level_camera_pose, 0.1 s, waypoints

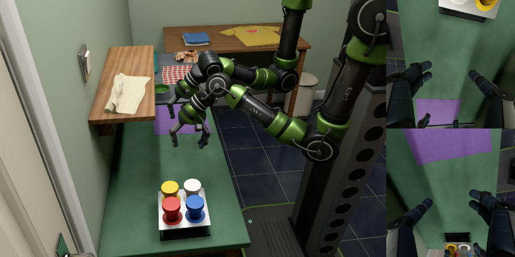R -38 655 1005, -11 99 -2, 99 11 1, 70, tips 0 -44 146, 12 43 147, -12 43 147. L -19 653 834, -12 99 -1, -98 -12 -17, 70, tips 0 44 146, 12 -43 147, -12 -43 147. Base. Camera 800, 0 58 82, 100 1 0
R490664501489599498599511501070t500500500i500500500m500500500 L495663458488599499402488483070t500500500i500500500m500500500 B500500500

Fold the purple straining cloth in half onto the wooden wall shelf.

R492678502497600500600503502070 L496678459497600500402497483070 B500501500
